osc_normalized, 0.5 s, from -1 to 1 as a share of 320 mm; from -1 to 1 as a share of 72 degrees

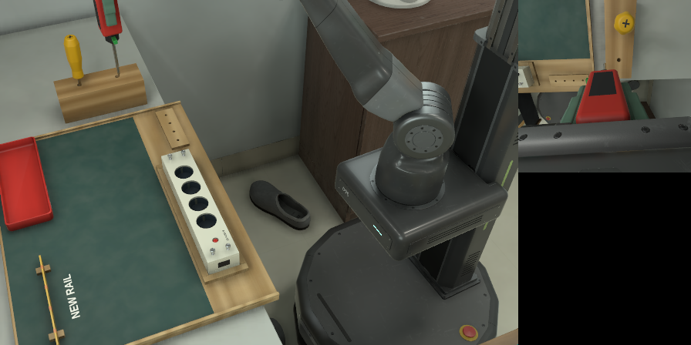R 562 -428 251, 1 1 -100, -2 -100 -1, 42. Camera 789 701 910, -32 -63 -71, -89 45 0

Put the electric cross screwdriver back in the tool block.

[-0.007, -0.099, -0.052, 0.000, 0.000, 0.000, 0.42]
